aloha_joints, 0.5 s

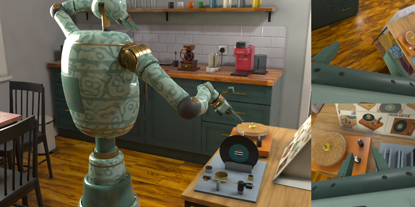R joints 14 57 -26 116 37 -98 -73, 470 -450 190, 58 -49 -65, -64 -77 1, 46. L joints 18 124 16 121 -80 66 7, 411 320 582, 66 -16 -73, -24 -97 0, 110. Torso joints 422. Base. Camera -807 -1450 724, 59 76 -28, 79 -62 -1
[0.310, 2.169, 0.271, 2.117, -1.394, 1.146, 0.117, 1.00, 0.239, 0.989, -0.449, 2.021, 0.642, -1.703, -1.273, 0.42, 0.422, 0.000, 0.000, 0.000]

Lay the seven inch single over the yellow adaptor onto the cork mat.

[0.310, 2.171, 0.273, 2.115, -1.393, 1.148, 0.116, 1.00, -0.258, 1.090, -0.179, 2.312, 0.634, -2.033, -0.778, 0.22, 0.421, 0.000, 0.000, 0.000]
